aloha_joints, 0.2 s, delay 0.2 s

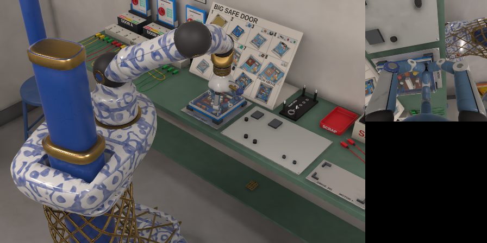R joints -77 -56 -108 126 -70 58 -110, 311 -267 66, 0 -1 -100, -53 85 -1, 8, tips 0 -11 133, 11 5 133, -11 6 133. Torso joints 525. Base. Camera -971 -740 1061, 71 35 -61, 43 -90 -2
[-1.345, -0.978, -1.880, 2.197, -1.216, 1.016, -1.927, 0.05, 0.000, -0.011, 0.133, 0.011, 0.005, 0.133, -0.011, 0.006, 0.133, 0.525, 0.000, 0.000, 0.000]

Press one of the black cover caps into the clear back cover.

[-1.366, -0.991, -1.907, 2.227, -1.247, 0.989, -1.880, 0.00, 0.000, -0.001, 0.125, -0.003, -0.002, 0.122, 0.003, -0.002, 0.121, 0.525, 0.000, 0.000, 0.000]
